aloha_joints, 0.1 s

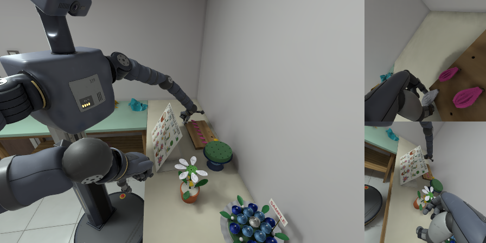R joints 86 62 -84 112 115 -65 -45, 440 -180 404, 0 0 -100, 0 100 0, 17, tips 15 24 124, 16 69 125, 6 43 74, -10 40 66, -21 39 60. L joints 40 60 -101 35 81 -60 110, 250 725 37, -21 -11 -97, 55 -84 -2, 13, tips 15 -26 125, 15 -65 126, 7 -43 71, -10 -40 63, -21 -39 57. Torso joints 873. Base. Camera 664 -408 802, -30 79 -53, 92 38 5
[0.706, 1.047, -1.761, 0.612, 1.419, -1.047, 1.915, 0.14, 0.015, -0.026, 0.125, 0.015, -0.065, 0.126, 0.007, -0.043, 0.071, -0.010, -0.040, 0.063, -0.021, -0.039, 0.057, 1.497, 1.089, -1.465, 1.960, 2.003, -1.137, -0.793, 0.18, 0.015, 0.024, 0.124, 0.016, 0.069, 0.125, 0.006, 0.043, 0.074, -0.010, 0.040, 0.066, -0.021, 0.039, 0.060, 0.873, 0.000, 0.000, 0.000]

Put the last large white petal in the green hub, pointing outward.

[0.712, 1.058, -1.762, 0.629, 1.413, -1.051, 1.921, 0.00, 0.016, -0.030, 0.124, 0.016, -0.061, 0.125, 0.006, -0.043, 0.071, -0.010, -0.041, 0.063, -0.021, -0.039, 0.056, 1.497, 1.089, -1.465, 1.960, 2.002, -1.137, -0.793, 0.18, 0.015, 0.024, 0.124, 0.015, 0.069, 0.125, 0.006, 0.044, 0.074, -0.010, 0.040, 0.066, -0.021, 0.039, 0.060, 0.873, 0.000, 0.000, 0.000]
